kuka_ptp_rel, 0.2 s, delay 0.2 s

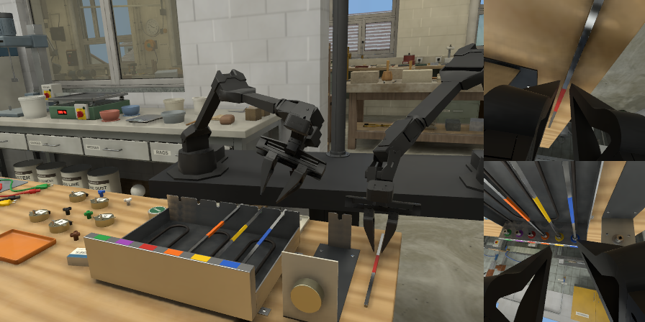R joints 53 46 52 -51 76 62, 535 -94 958, 70 -33 -63, 13 93 -34, 34. L joints 46 35 87 -18 42 49, 463 120 820, 34 -6 -94, 14 99 -1, 14. Camera 1230 69 1239, -91 -29 -28, -29 96 -5

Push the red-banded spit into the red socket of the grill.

L: PTP_REL {A1 -0.08, A2 0.18, A3 -0.18, A4 0.00, A5 0.00, A6 -0.05}
